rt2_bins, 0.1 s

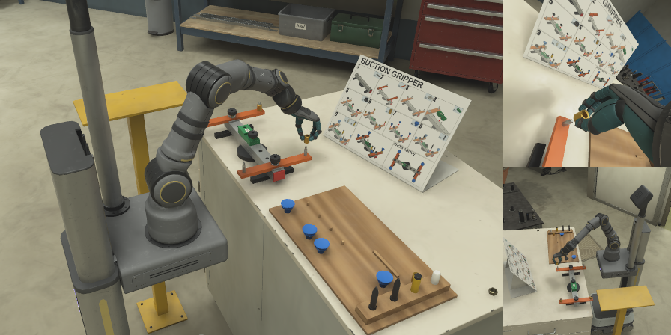R 534 129 1029, 0 0 -100, 92 -39 0, 11, tips 13 29 105, 20 52 106, 5 52 105. Base. Camera -215 -1050 1885, 35 74 -57, 90 -43 1

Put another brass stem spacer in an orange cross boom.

0 128 128 126 130 128 128 255 128 128 128 128 128 128 128 128 128 128 128 128
